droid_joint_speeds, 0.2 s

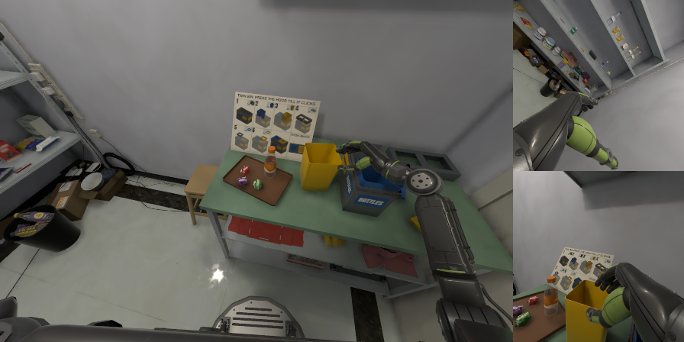R joints 15 36 3 100 76 -47 -1, 561 -265 228, 38 63 -67, 87 1 50, 43, tips 15 18 125, 21 76 126, 4 76 125, -13 76 122, -27 78 109. L joints 43 68 7 131 20 -108 141, 417 499 572, 98 17 -4, 17 -96 23, 96, tips 15 12 123, 21 -106 124, 4 -106 125, -13 -107 122, -28 -104 102. Torso joints 455. Base. Head 3 47. Camera 102 5 644, 68 3 -73, 5 -100 0

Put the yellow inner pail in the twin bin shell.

[0.32, -0.20, -0.31, -0.21, -0.08, 0.05, -0.11, 0.55, 0.000, 0.000, 0.000, 0.000, 0.000, 0.000, 0.000, 0.000, 0.000, 0.000, 0.000, 0.000, 0.000, 0.000, 0.000, 0.00, 0.00, 0.00, 0.01, 0.00, -0.01, 0.00, 0.00, 0.000, 0.000, 0.000, 0.000, 0.000, 0.000, 0.000, 0.000, 0.000, 0.000, 0.000, 0.000, 0.000, 0.000, 0.000, 0.000, 0.000, 0.000, 0.00, 0.00, 0.00]
